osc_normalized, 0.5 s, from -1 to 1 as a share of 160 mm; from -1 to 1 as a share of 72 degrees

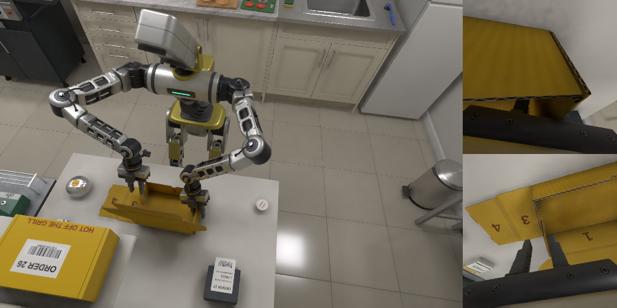R 456 -112 123, 34 0 -94, -1 100 0, 30. L 472 149 29, 41 23 -88, -1 97 25, 28. Base. Camera 863 328 1118, -55 -8 -83, -19 98 4

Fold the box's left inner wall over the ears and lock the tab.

[0.000, 0.000, 0.000, 0.000, 0.000, 0.000, 0.45, -0.003, -0.003, -0.013, 0.000, 0.000, 0.000, 0.51, 0.000, 0.000, 0.000]
